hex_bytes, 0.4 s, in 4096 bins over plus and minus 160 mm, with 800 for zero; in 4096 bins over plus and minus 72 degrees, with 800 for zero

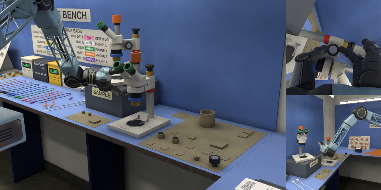R -52 402 1549, 99 12 3, 12 -98 18, 33, tips 0 -30 175, 30 95 176, 0 26 177, -30 94 177. Base. Camera 599, 0 29 96, 100 2 0

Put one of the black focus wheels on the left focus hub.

7EA803810800800800E1080080080080080080080081080F800800800800800800
